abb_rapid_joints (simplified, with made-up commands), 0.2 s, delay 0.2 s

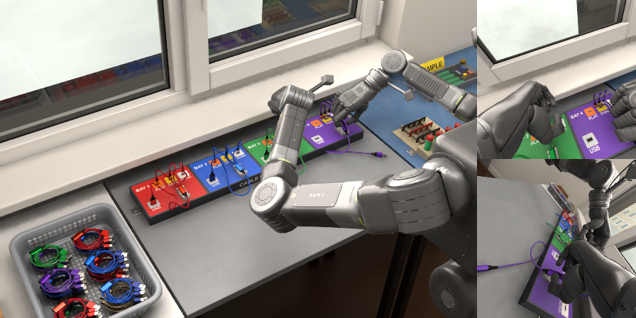R joints 52 20 -33 69 80 -76 -73, 572 -81 58, 17 21 -96, -3 98 21, 7, tips 18 31 107, 18 63 108, 6 43 75, -10 40 66, -22 39 59. L joints 58 23 -53 84 35 -56 55, 639 42 107, 12 -41 -90, -99 1 -14, 6, tips 17 -32 106, 18 -63 108, 6 -44 74, -10 -40 66, -21 -39 60. Torso joints 243. Base. Camera -456 890 1160, 64 -39 -67, -52 -86 0
T_ROB_R: MoveAbsJ [51.6,19.8,-33.3,69.1,80.1,-76.3,-73.2], v10, fine, tool0;
T_ROB_R: g_MoveTo 7.1;
T_ROB_R: Set_thumb [17.7,31.0,106.7];
T_ROB_R: Set_index [18.0,63.2,107.9];
T_ROB_R: Set_middle [5.8,43.1,74.6];
T_ROB_R: Set_ring [-9.9,40.0,66.1];
T_ROB_R: Set_little [-21.6,39.1,59.0];
T_ROB_L: MoveAbsJ [58.2,22.9,-53.1,83.6,35.3,-55.9,54.6], v10, fine, tool0;
T_ROB_L: g_MoveTo 6.0;
T_ROB_L: Set_thumb [17.2,-32.2,106.3];
T_ROB_L: Set_index [17.9,-62.7,107.6];
T_ROB_L: Set_middle [6.3,-43.6,74.4];
T_ROB_L: Set_ring [-9.6,-40.5,65.8];
T_ROB_L: Set_little [-21.1,-38.8,60.0];
Set_torso [242.7];
Set_base [0.0,0.0,0.0];

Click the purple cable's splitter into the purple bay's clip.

T_ROB_R: MoveAbsJ [51.0,20.1,-33.3,70.1,80.1,-76.2,-72.7], v20, fine, tool0;
T_ROB_R: g_MoveTo 6.8;
T_ROB_R: Set_thumb [17.7,31.7,106.0];
T_ROB_R: Set_index [18.1,63.5,107.9];
T_ROB_R: Set_middle [5.7,43.2,74.2];
T_ROB_R: Set_ring [-9.9,39.9,66.2];
T_ROB_R: Set_little [-21.3,39.4,58.2];
T_ROB_L: g_MoveTo 6.3;
T_ROB_L: Set_thumb [16.9,-31.8,106.3];
T_ROB_L: Set_index [17.9,-62.6,107.5];
T_ROB_L: Set_middle [6.3,-43.7,73.8];
T_ROB_L: Set_ring [-9.7,-40.5,65.2];
T_ROB_L: Set_little [-20.9,-38.8,60.0];
